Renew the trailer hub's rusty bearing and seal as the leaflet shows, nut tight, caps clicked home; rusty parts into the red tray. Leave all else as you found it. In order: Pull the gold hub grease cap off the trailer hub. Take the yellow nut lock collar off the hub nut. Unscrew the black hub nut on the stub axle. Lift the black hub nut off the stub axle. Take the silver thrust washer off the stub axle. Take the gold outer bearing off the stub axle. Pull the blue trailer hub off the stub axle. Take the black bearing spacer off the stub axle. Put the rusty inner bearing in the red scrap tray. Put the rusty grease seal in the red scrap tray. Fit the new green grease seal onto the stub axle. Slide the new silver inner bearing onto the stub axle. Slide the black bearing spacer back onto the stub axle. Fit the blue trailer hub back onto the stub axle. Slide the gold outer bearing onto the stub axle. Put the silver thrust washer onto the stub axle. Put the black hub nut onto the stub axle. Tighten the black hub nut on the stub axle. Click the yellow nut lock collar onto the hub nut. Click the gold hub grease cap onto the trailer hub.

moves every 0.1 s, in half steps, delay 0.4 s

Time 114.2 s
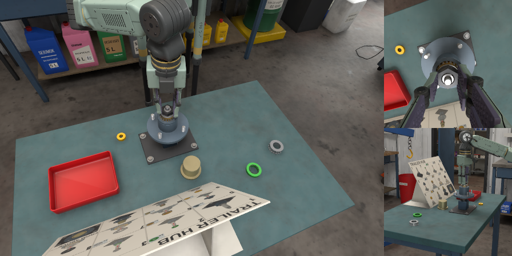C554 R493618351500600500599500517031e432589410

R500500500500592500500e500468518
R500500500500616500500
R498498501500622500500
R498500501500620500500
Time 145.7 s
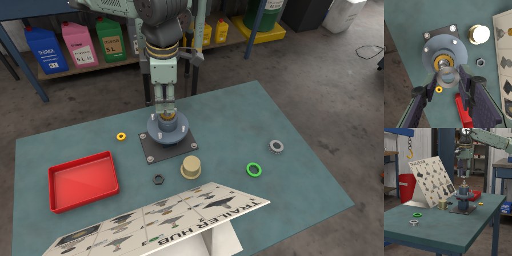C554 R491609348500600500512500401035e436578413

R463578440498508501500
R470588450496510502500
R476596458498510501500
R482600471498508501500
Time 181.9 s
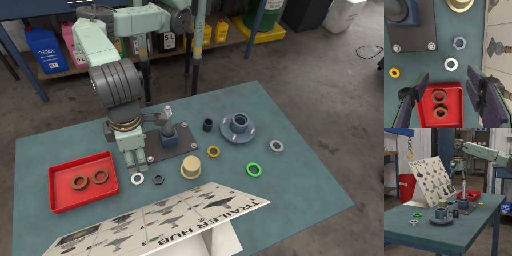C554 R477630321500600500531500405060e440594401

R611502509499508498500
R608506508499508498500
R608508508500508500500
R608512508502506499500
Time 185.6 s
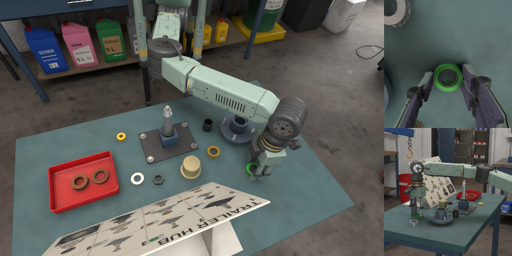C554 R560656327500600500513500401044e489604382

R483434506
R466418512
R449414518
R436418524
R426426526
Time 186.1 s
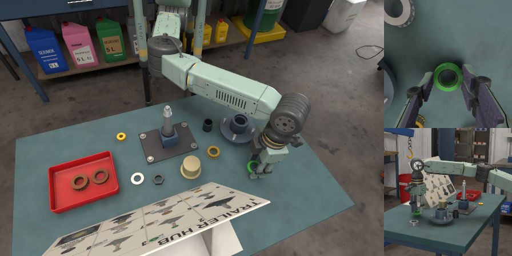C554 R559651328500600500513500401044e489602383

R421430529
R416434529
R415440531
R413446530
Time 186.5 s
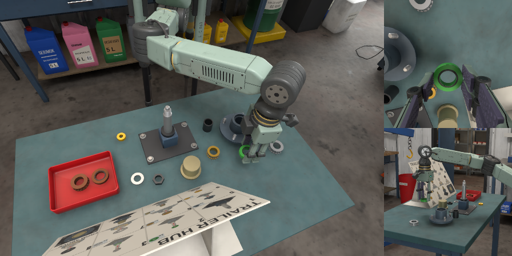C554 R548634332501600500513499401044e480593386

R409448532
R407454533
R404458535
R403466533
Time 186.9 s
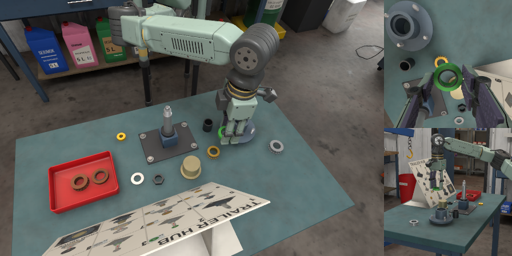C554 R531620338501600500513499401044e465586391

R403474533
R413488530
R432500524
R454510515
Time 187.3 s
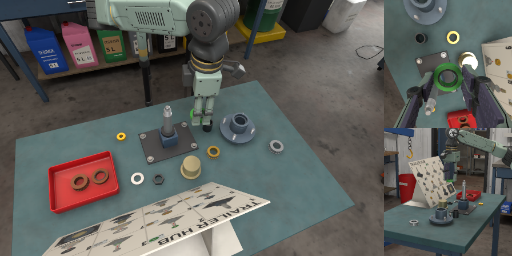C554 R511611345501600500513499401044e450582400

R477514509
R491512504
hold
hold
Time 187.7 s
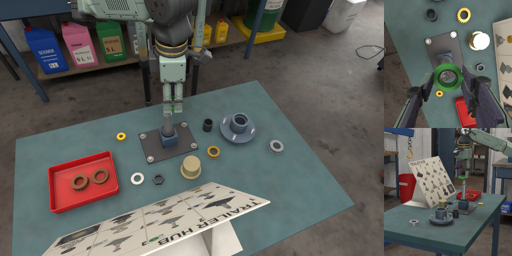C554 R494609350501600500513500401044e437582409

hold
R500502500
R499506498
R499510498
R500510500
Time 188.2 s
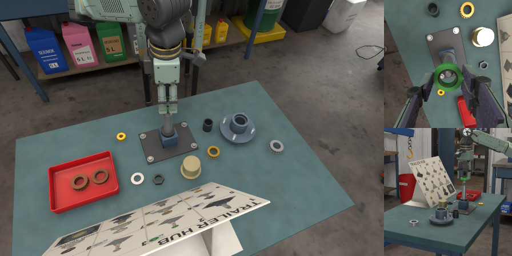C554 R492611351500600500513500401044e434584411

R500510500
R500510500
R500512500
R500512500
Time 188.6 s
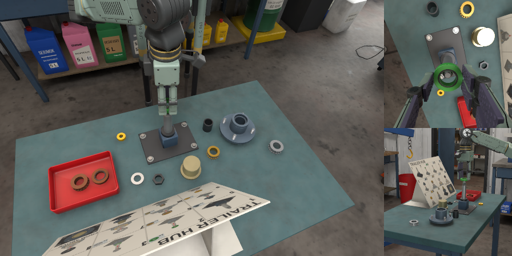C554 R492612351500600500513500401044e434584411

R500510500
R500510500
R500510500
R500510500
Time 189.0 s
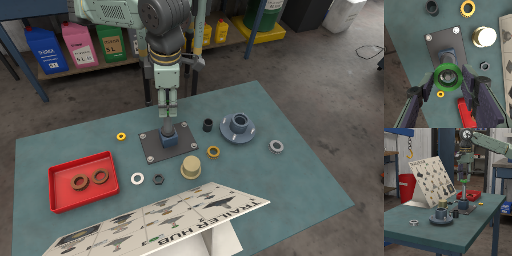C554 R492614351500600500513500401044e433585411

R500510500
R500510500
R500510500
R500512500
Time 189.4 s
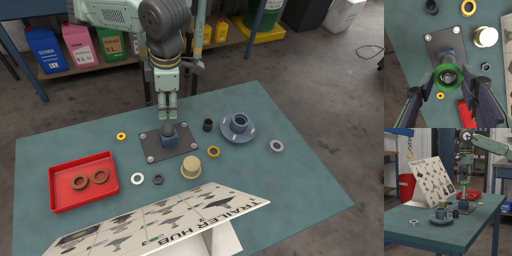C554 R492617351500600500513500401044e433586411

R500512500
R500510500
R500508500
hold
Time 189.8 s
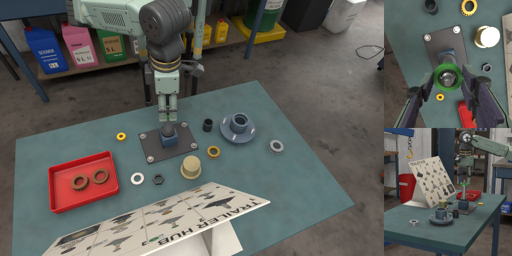C554 R492619351500600500513500401044e432587411

hold
hold
R500522500
R500544500
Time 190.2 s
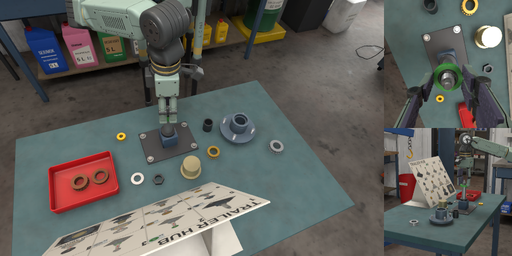C554 R492621351500600500513500401044e431588411

R500564500
R500568500
R500558500
R500538500
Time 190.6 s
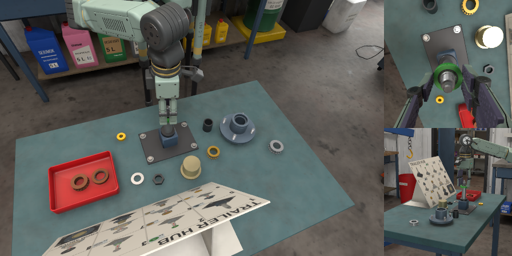C554 R492622351500600500513500401044e431589411

R500522500
R500514500500500500512
hold
hold
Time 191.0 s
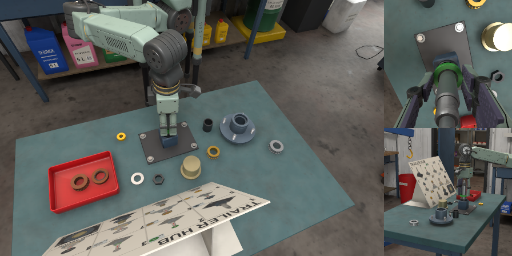C554 R492635351500600500513500401044e428596411

hold
hold
hold
R500480500
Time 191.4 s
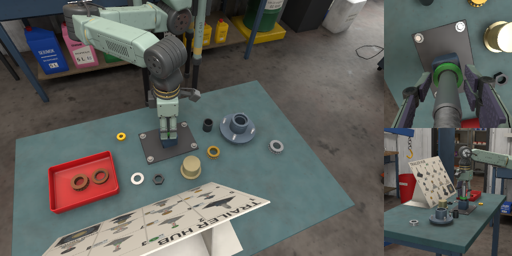C554 R492639351500600500513500401052e428597410

R500454500
R500424500
R500404500
R500398500
R503406501500502500504
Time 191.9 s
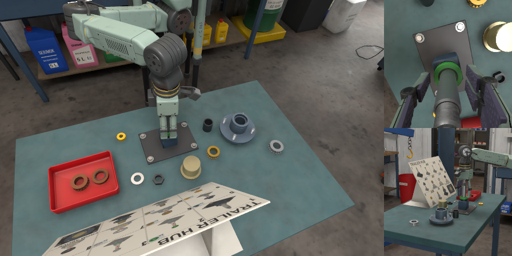C554 R492636351500600500513500401056e428597411

R518434500
R537462498
R567490497
R594506497
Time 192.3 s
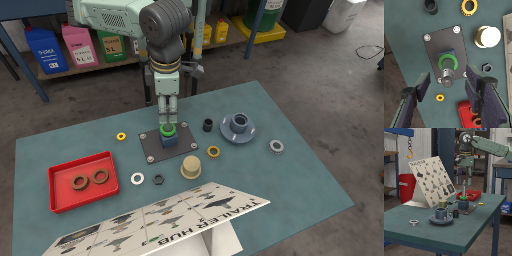C554 R492619351500600500513500401056e432588411

R610518499
R610524499
R607528498
R606530498
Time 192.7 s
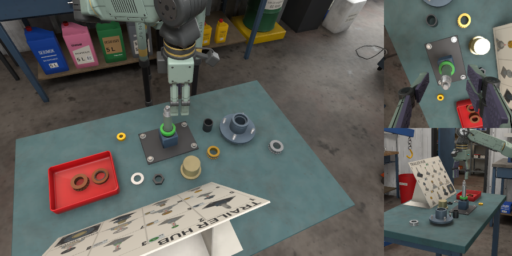C554 R502610350500600500512500401060e439582408

R606532498
R603534498
R603536498
R603538498
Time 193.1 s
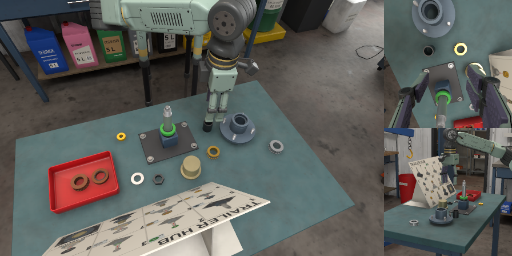C554 R525615350500600501512501401060e452582399

R603542498
R598544497
R599548499
R598554497
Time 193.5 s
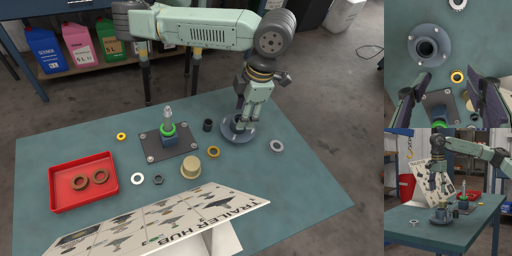C554 R547622350500600501512501401060e468583392

R590560497
R574560498
R550554498
R526540499
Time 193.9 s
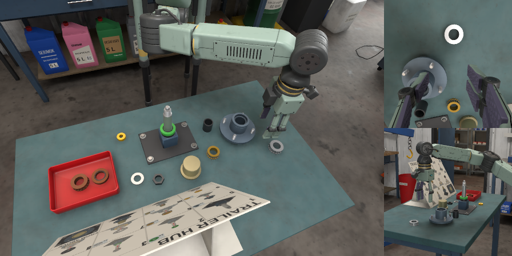C554 R568632350500600501512501401060e485587387

R508524498
hold
hold
hold
